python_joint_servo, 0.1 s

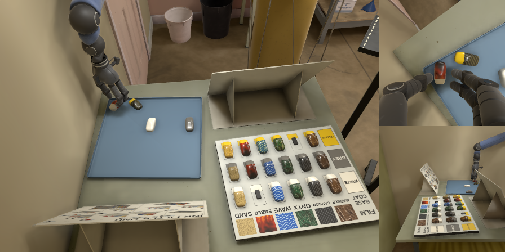R joints 89 87 -111 84 -69 2 33, 526 -865 56, 0 0 -100, 59 81 0, 40, tips 0 -32 177, 15 31 178, -15 30 178. Torso joints 862. Base. Camera 1343 -518 886, -61 -4 -79, 2 100 -6
arm.servo_j([1.562, 1.525, -1.934, 1.473, -1.199, 0.028, 0.581])
arm.gripper.move(0.040)
arm.move_thumb(0.000, -0.032, 0.177)
arm.move_index(0.015, 0.031, 0.178)
arm.move_middle(-0.015, 0.030, 0.178)
torso.move(0.862)
base.move(0.000, 0.000, 0.000)

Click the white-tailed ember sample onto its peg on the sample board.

arm.servo_j([1.557, 1.522, -1.936, 1.469, -1.193, 0.030, 0.572])
arm.gripper.move(0.039)
arm.move_thumb(0.000, -0.031, 0.177)
arm.move_index(0.015, 0.030, 0.178)
arm.move_middle(-0.015, 0.030, 0.177)
